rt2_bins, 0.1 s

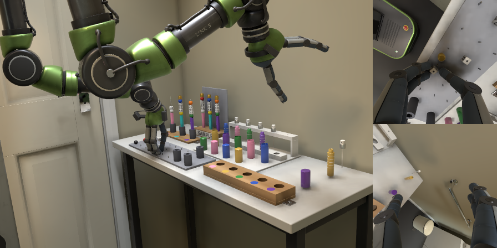R 578 -349 300, 78 -24 -58, 47 -39 79, 126, tips 0 -75 146, 12 74 147, -12 74 147. L 461 159 25, 0 -1 -100, 89 45 0, 16, tips 0 17 146, 12 -16 147, -12 -16 147. Base. Camera -174 -952 416, 55 80 -24, 81 -58 -7

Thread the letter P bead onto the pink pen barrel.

0 128 128 128 128 128 128 0 128 128 128 128 128 128 128 128 128 128 129 128 128 128 128 222 128 128 128 128 128 128 128 128 128 128 128 128
